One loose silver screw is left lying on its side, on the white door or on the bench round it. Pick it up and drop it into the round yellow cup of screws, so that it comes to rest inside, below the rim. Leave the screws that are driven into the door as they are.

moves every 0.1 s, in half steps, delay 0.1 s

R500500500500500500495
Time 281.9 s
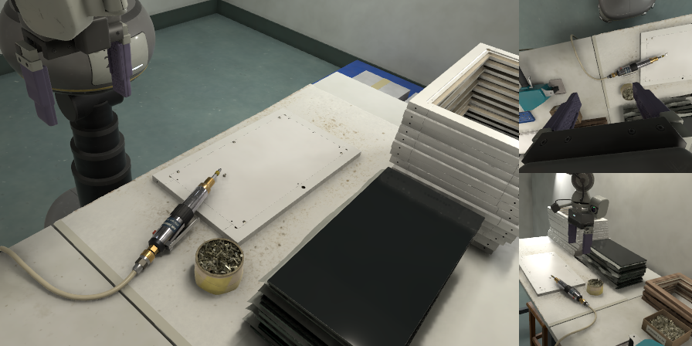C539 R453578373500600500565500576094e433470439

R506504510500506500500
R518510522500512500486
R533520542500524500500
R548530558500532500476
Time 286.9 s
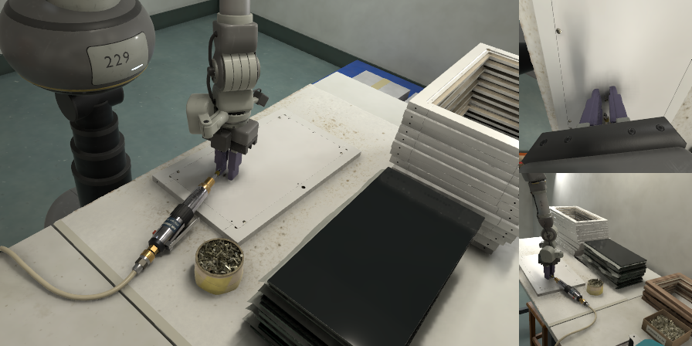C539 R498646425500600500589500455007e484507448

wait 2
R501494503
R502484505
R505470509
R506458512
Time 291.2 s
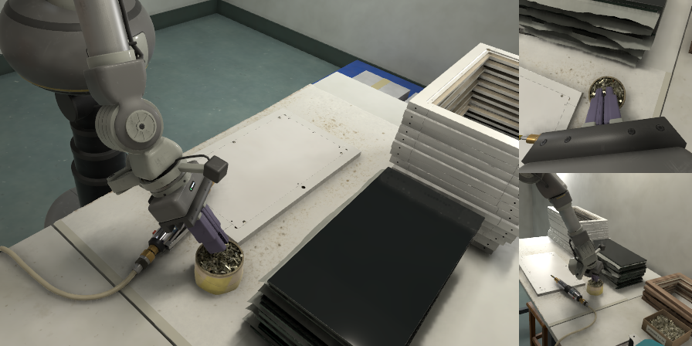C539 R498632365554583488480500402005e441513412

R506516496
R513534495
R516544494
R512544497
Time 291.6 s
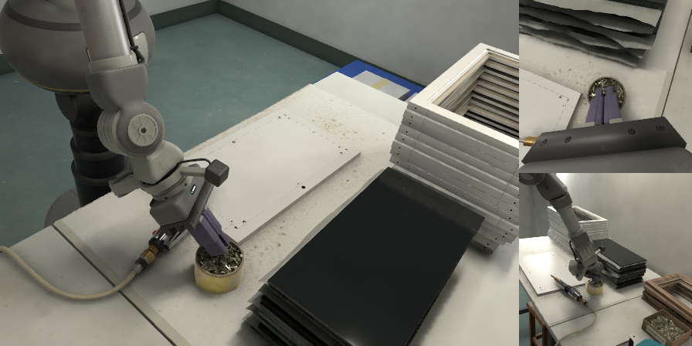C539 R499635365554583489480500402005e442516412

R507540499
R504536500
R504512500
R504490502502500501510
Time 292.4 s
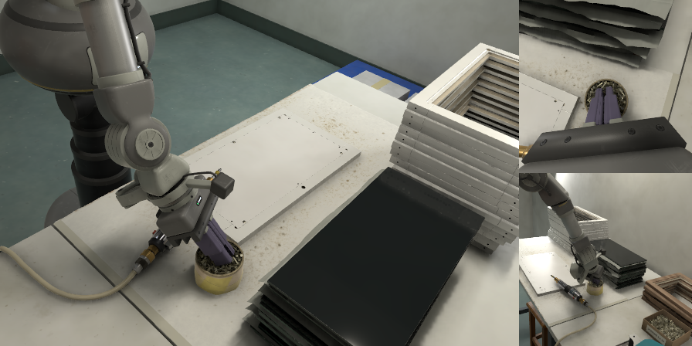C539 R501638364555583489479500402005e443519411

hold
R500498500
R500488500
R499474502500500500516
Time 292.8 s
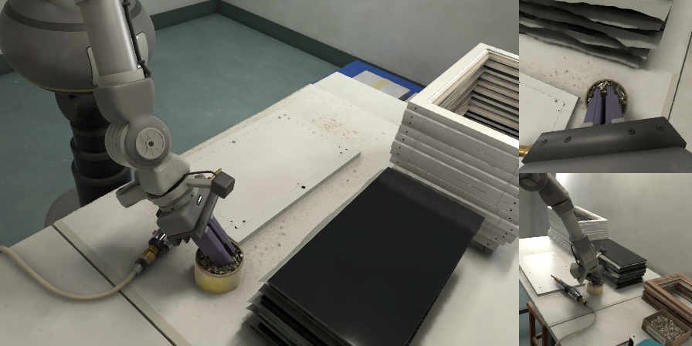C539 R501638364555583489480500402009e443519411

R492452503
R483432503500500500540
R468410507500500500540
R455396510500500500540
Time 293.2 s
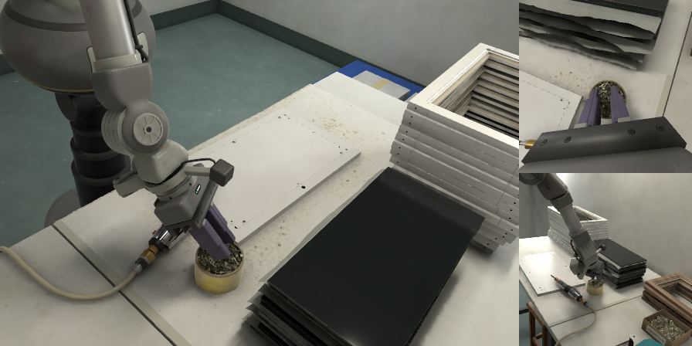C539 R500631364555583488479500402031e442513413

R446396512500500500540
R443406513500500500523
R453428511
R467450509
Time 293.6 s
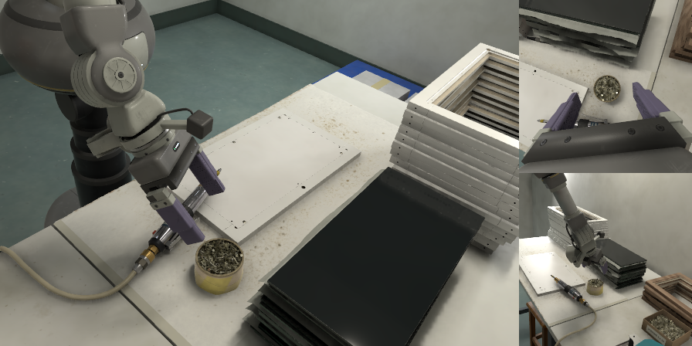C539 R492615366555583488479499402093e437497418

R484474506
R493488501
R497496501
hold
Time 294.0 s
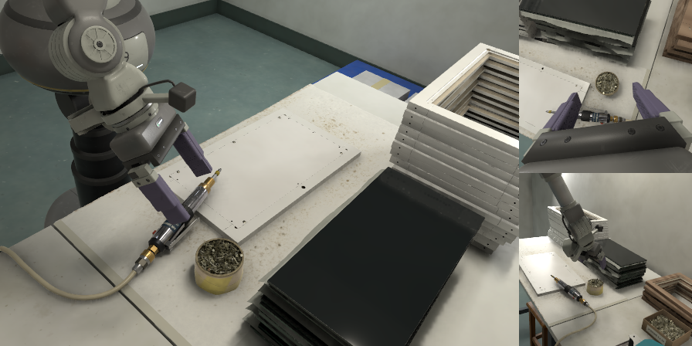C539 R487608367555583488479500402093e434492420

hold
hold
hold
hold
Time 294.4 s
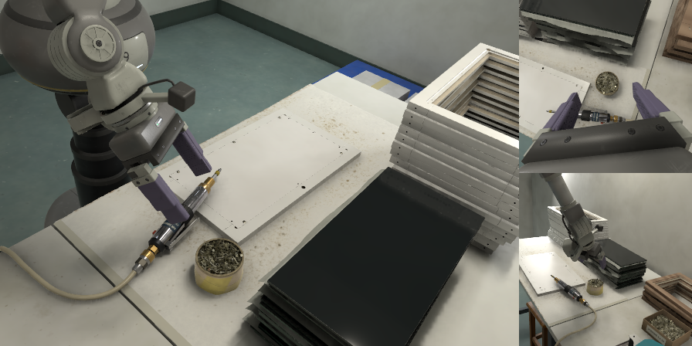C539 R487608367555583488479500402093e434491420

hold
hold
hold
hold
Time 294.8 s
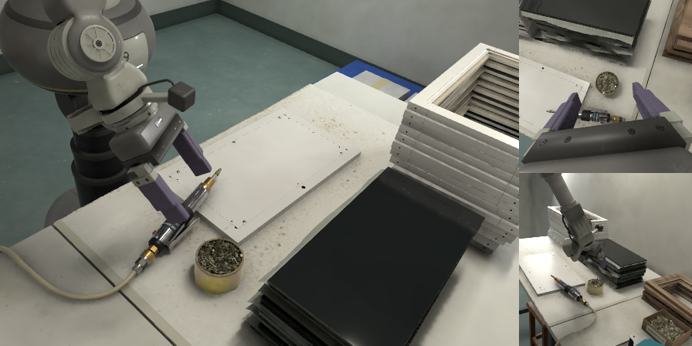C539 R487608367555583488479500402093e434491420

hold
hold
hold
hold
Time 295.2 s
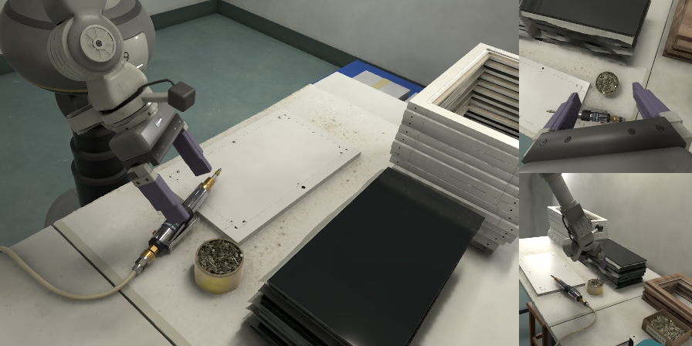C539 R487608367555583488479500402093e434492420

hold
hold
hold
hold
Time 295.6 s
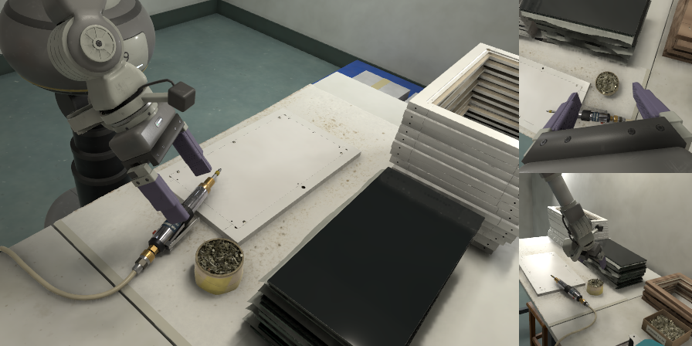C539 R487608367555583488479500402093e434492420

hold
hold
hold
hold
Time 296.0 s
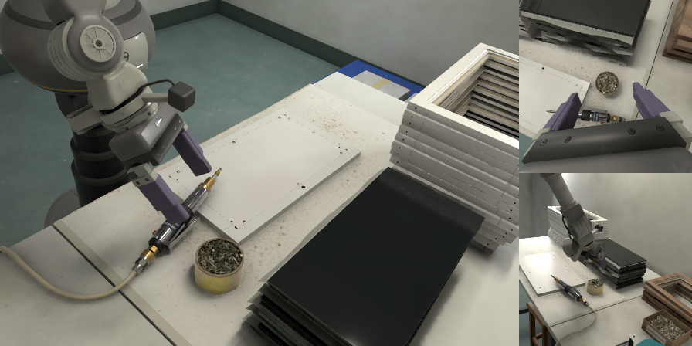C539 R487608367555583488479500402093e434492420

hold
hold
hold
hold
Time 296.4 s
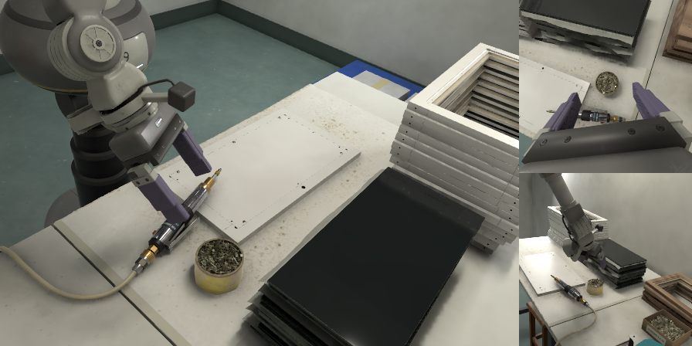C539 R487608367555583488479500402093e434492420

hold
hold
hold
hold
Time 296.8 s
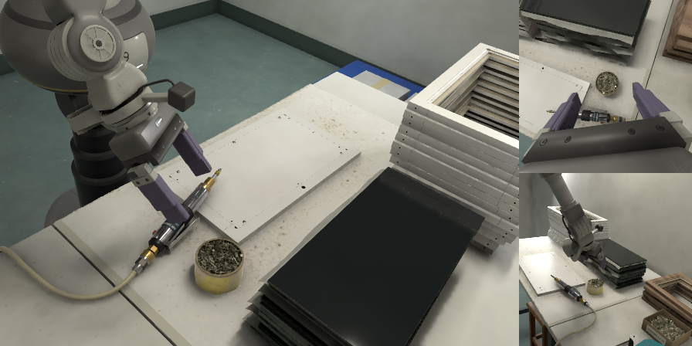C539 R487608367555583488479500402093e434492420

hold
hold
hold
hold
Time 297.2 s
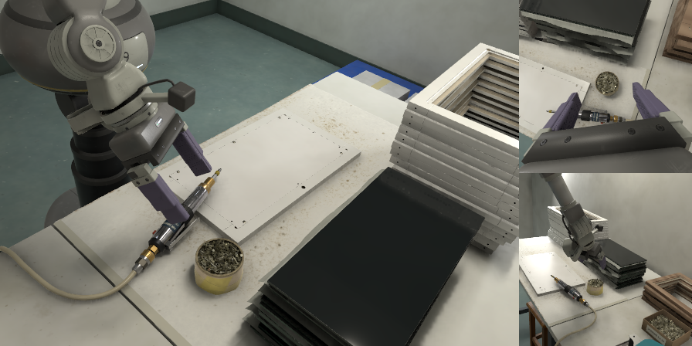C539 R487608367555583488479500402093e434492420

hold
hold
hold
hold
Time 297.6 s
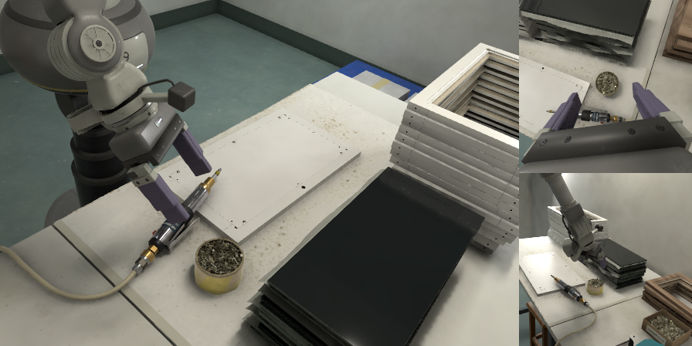C539 R487608367555583488479500402093e434492420

hold
hold
hold
hold
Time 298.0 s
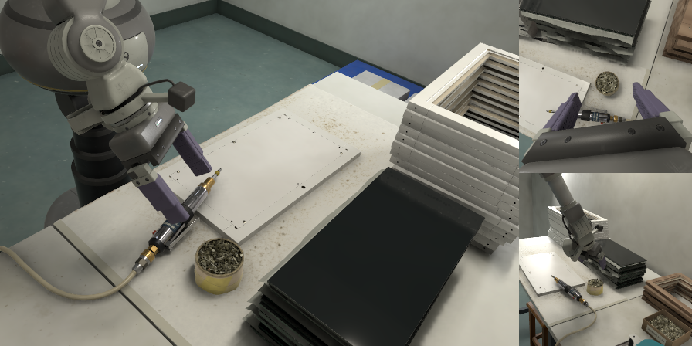C539 R487608367555583488479500402093e434492420

hold
hold
hold
hold
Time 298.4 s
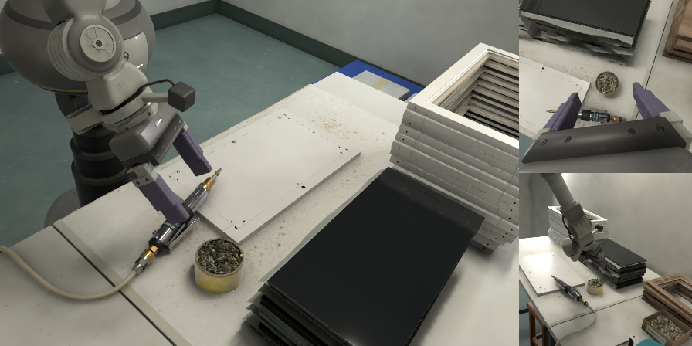C539 R487608367555583488479500402093e434492420

hold
hold
hold
hold
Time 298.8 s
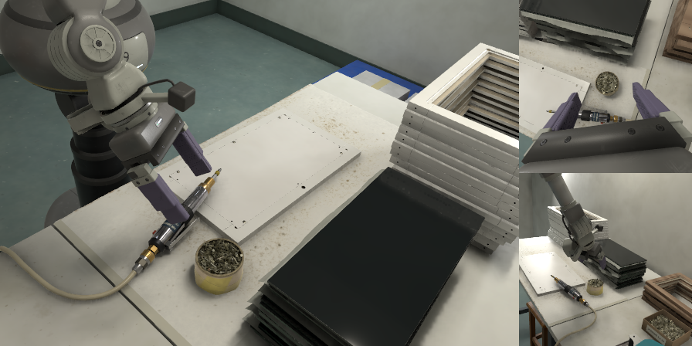C539 R487608367555583488479500402093e434492420

hold
hold
hold
hold
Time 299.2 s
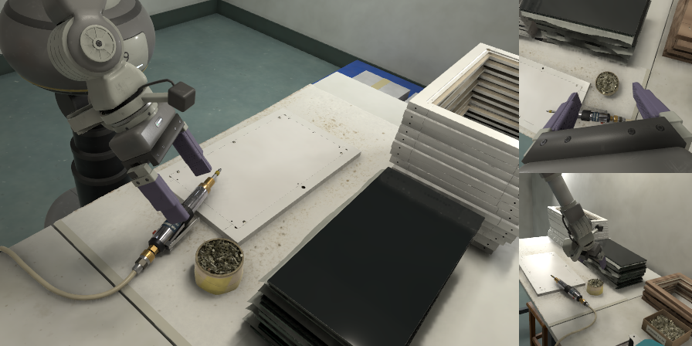C539 R487608367555583488479500402093e434492420

hold
hold
hold
hold
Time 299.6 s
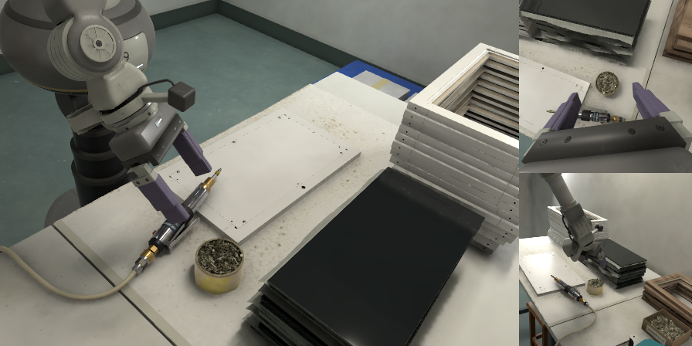C539 R487608367555583488479500402093e434492420

hold
hold
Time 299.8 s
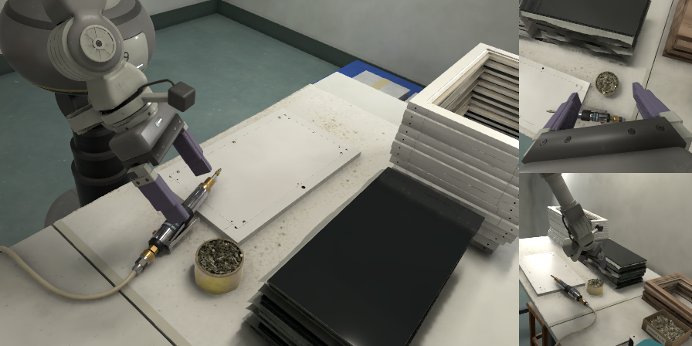C539 R487608367555583488479500402093e434492420

hold
hold
hold
hold
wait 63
done
